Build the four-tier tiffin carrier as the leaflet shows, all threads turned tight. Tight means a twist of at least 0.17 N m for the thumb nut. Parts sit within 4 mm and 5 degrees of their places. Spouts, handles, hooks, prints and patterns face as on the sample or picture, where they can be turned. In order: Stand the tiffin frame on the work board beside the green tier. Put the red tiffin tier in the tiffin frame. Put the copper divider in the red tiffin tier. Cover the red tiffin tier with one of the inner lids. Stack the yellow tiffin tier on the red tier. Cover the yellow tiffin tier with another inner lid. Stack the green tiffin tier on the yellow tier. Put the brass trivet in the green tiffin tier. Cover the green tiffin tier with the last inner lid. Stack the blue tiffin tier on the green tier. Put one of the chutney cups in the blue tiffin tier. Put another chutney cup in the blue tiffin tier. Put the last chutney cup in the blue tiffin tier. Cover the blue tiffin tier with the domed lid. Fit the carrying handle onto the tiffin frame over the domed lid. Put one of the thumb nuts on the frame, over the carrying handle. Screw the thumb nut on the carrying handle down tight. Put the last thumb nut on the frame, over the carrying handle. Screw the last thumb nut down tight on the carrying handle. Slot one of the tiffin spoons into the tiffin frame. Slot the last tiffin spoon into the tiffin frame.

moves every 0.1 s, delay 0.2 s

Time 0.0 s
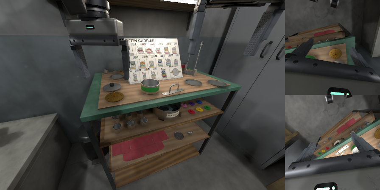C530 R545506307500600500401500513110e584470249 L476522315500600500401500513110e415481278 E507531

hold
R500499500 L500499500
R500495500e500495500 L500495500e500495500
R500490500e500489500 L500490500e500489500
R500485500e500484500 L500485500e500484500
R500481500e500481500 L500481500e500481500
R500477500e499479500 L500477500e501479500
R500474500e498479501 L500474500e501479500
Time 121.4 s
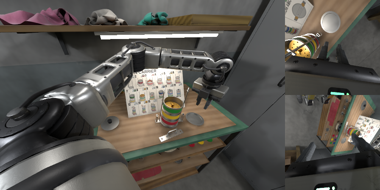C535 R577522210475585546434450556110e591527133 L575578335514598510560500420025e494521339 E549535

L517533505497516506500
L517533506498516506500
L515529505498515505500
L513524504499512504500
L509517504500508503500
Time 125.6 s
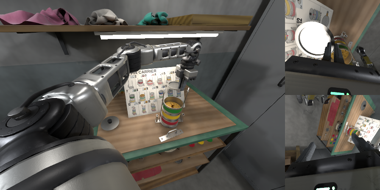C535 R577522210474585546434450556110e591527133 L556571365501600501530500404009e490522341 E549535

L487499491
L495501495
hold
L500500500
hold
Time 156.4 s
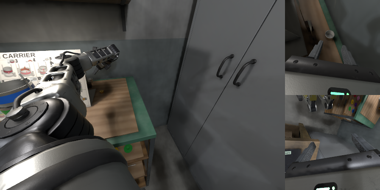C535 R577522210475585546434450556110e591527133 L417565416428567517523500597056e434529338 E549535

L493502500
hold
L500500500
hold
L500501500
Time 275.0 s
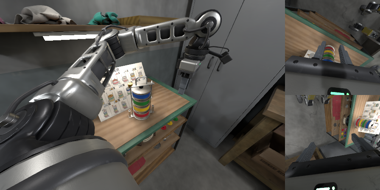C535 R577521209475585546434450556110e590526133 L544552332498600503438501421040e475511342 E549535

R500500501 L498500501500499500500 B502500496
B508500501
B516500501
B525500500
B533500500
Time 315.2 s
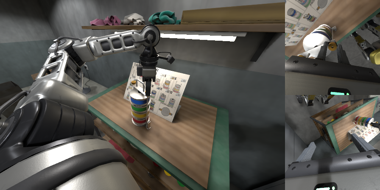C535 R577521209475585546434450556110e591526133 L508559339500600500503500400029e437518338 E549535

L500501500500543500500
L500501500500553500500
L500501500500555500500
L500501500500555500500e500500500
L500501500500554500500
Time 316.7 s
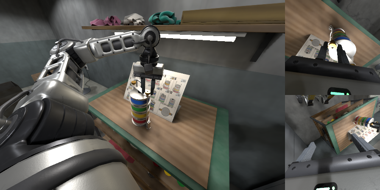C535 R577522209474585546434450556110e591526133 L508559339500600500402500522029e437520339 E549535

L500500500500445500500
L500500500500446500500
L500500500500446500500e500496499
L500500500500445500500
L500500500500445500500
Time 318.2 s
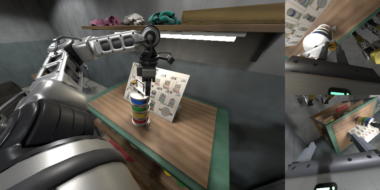C535 R577521209474585546434450556110e591526133 L508559339500600499486499401024e437518338 E549535

L500500500500555499500
L500500500500554499500e499499499
L500500500500554500500
L500500500501554500500
L500500500501555500500
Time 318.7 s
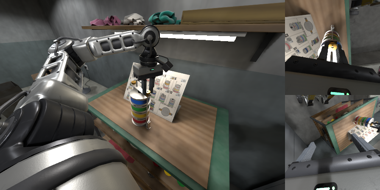C535 R577521209475585546434450556110e591526133 L508559339500600500407500462024e437518338 E549535

L500500500500551500500
L500500500500533500500
L500500500500511500510
L500500500500482500505
L500500500500457500500e500495499
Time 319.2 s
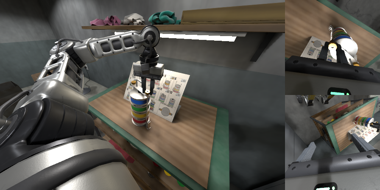C535 R577521209475585546434450556110e591526133 L508559339500600500409500541026e437520339 E549535

L500500500500447500500
L500500500500446500500
L500500500500446500500
L500500500500445500500
L500500500500445500500e499497499
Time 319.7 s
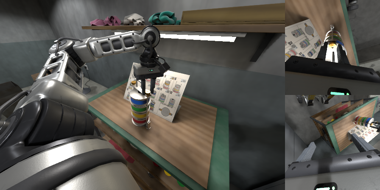C535 R577522209475585546434450556110e591526133 L508559339500600500408500460029e437519338 E549535

L500500500500446500500
L500499500500446499500
L500500500500449500500
L500501500500466500500
L500500500500489500491
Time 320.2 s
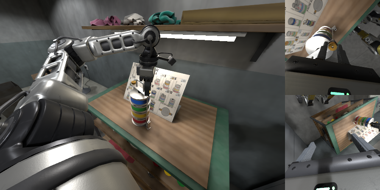C535 R577521209474585546434450556110e591526133 L508559339500600500487500401029e437518338 E549535

L500500500500519500500e498497499
L500500500500543500500
L500500500500553500500
L500500500500555500500
L500500500500555500500
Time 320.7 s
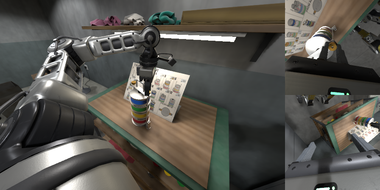C535 R577522209475585546434450556110e591526133 L508559339500600500466500406023e437518338 E549535

L500500500500554500500
L500500500500554500500e500500500
L500500500500555500500
L500499500500555500500
L500499500500551500500e501500500
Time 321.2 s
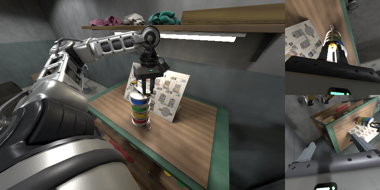C535 R577522209475585546434450556110e591526133 L508560339500600500402500483023e437519339 E549535

L500500500500533500500
L500500500500510500510
L500500500500481500506
L500500500500458500500
L500500500500448500500e499497499
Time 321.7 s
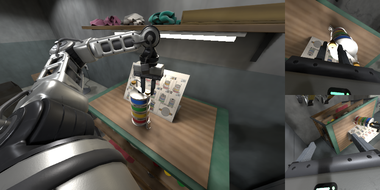C535 R577521209474585546434450556110e591526133 L508559339500600500407500537031e437519339 E549535

L500500500500446500500
L500499500500445500500
L500500500500445500500
L500500500500446500500e499496499
L500500500500446500500
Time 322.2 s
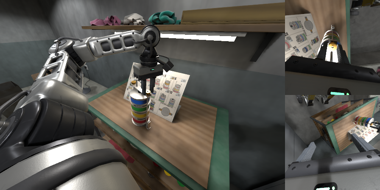C535 R577521209475585546434450556110e591526133 L508559339500600500419500442029e437519338 E549535

L500500500500446500500
L500501500500449500500
L500500500500466500500
L500500500500485500500
hold
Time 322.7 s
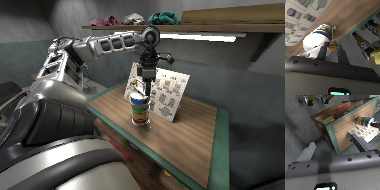C535 R577522209475585546434450556110e591526133 L508559339500600500502500400029e437518338 E549535

L500500500
hold
hold
L500500500500523500491
L500500500500546500500e500500500
L500500500500554500500
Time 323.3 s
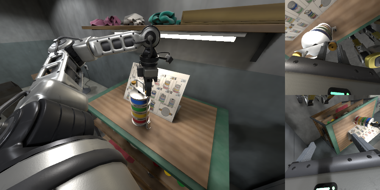C535 R577522209475585546434450556110e591526133 L508559339500600500505500400029e437518338 E549535

L500500500500554500500
L500500500500554500500
L500500500500555500500e498498499
L500500500500555500500
L500500500500554500500
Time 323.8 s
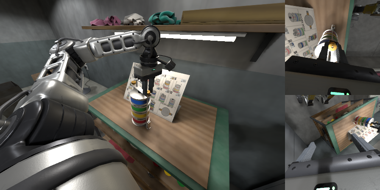C535 R577521209475585546434450556110e591526133 L508559339500600500417500444024e438519339 E549535

L500500500500554500500
L500500500500551500500
L500500500500534500500
L500500500500511500510
L500500500500481500505
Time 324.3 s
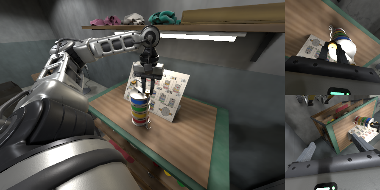C535 R577521209475585546434450556110e591526133 L508559339500600500407500537024e437519339 E549535

L500500500500457500500e499496499
L500500500500448500500
L500500500500446500500
L500500500500445500500
L500500500500445500500
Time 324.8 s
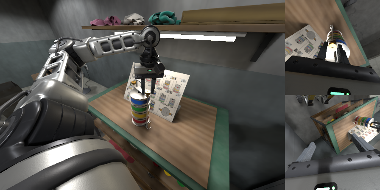C535 R577521209475585546434450556110e591526133 L508559339500600500402500480029e437519338 E549535

L500500500500446500500e498497499
L500500500500446500500
L500500500500446499500
L500500500500449499500
L500500500500466500500
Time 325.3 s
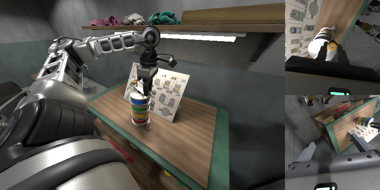C535 R577522209475585546434450556110e591526133 L508559339500600500468500405029e437518338 E549535

L500500500500489500491
L500500500500519500500e500497499
L500500500500543500500
L500500500500553500500
L500500500500554500500
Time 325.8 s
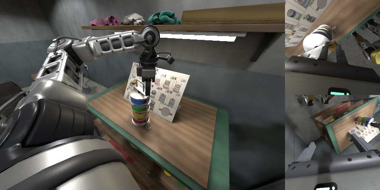C535 R577521209474585546434450556110e591526133 L508559339500600500485500401023e437518338 E549535

L500500500500554500500
L500500500500555500500e500499500
L500500500500555500500
L500500500500555500500
L500500500500554500500
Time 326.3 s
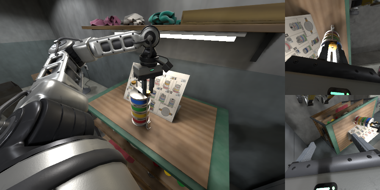C535 R577521209475585546434450556110e591526133 L508559339500600500407500463023e437519338 E549535

L500500500500551500500
L500500500500534500500e498497499
L500500500500511500506
L500500500500481500500
L500500500500457500500
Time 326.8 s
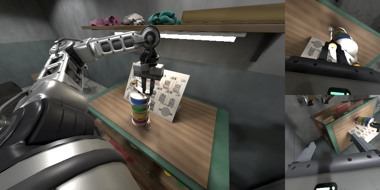C535 R577522209474585546434450556110e591526133 L508560339500600500409500542023e437519339 E549535

L500500500500447500500
L500500500500446500500
L500500500500446500500
L500500500500445500500e499497499
L500500500500445500500
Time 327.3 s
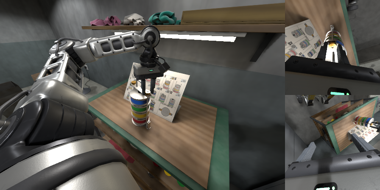C535 R577522209475585546434450556110e591526133 L508560339500600500408500461029e437519338 E549535

L500500500500446500500
L500500500500446500500
L500500500500449500500
L500500500500466500500e499497499
L500500500500485500500
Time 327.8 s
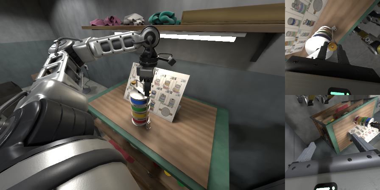C535 R577522209475585546434450556110e591526133 L508560339500600500487500401029e437519338 E549535

hold
hold
L500500500500523500491
L500500500500546500500
L500500500500554500500
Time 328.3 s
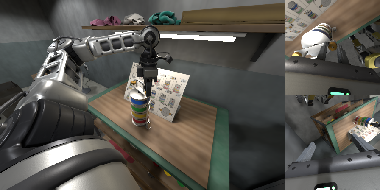C535 R577522209475585546434450556110e591526133 L508560339500600500505500400029e437518338 E549535

L500500500500555500500e500500500
L500500500500555500500
L500500500500554500500
L500500500500554500500
L500500500500555500500e499500500
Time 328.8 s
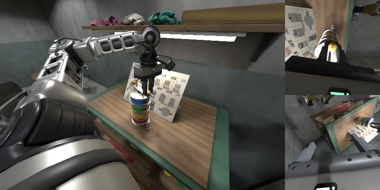C535 R577521209474585546434450556110e591526133 L508559339500600500417500444024e437519338 E549535

L500500500500555500500
L500500500500551500500
L500500500500533500500
L500500500500511500510
L500500500500482500505
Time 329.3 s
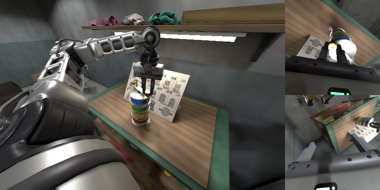C535 R577522209475585546434450556110e591526133 L508560339500600500407500538024e438519339 E549535

L500500500500457500500e499497499
L500500500500447500500
L500500500500446500500
L500500500500445500500
L500500500500445500500e499497499
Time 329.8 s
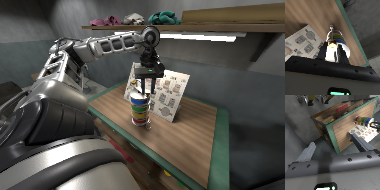C535 R577521209474585546434450556110e591526133 L508559339500600500402500480029e437519338 E549535

L500500500500446500500
L500500500500446500500
L500500500500446500500
L500500500500449500500e500497499
L500500500500466500500
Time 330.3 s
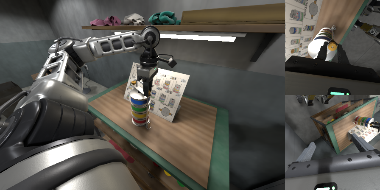C535 R577522209475585546434450556110e591526133 L508560339500600499468499405029e437519338 E549535

L500500500501489500491
L500500500500519500500
L500500500500543500500
L500500500500553500500
L500500500500554500500
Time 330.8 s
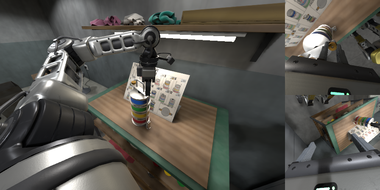C535 R577522209474585546434450556110e591526133 L508560339500600500485500401023e437518338 E549535

L500500500500554500500e500500500
L500500500500555500500
L500500500500555500500
L500500500500554500500e500500500
L500500500500554500500
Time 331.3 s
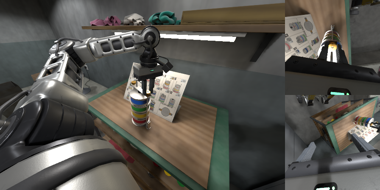C535 R577522209475585546434450556110e591526133 L508560339500600500407500463023e437519338 E549535

L500500500500551500500
L500500500500534500500
L500500500500511500510
L500500500500481500505
L500500500500457500500e499497499
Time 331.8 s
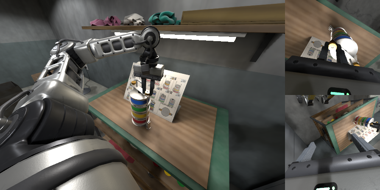C535 R577522209475585546434450556110e591526133 L508560339500600500409500542023e437520339 E549535

L500500500500448500500
L500500500500446500500
L500500500500445500500
L500500500500445500500e499497499
L500500500500446500500
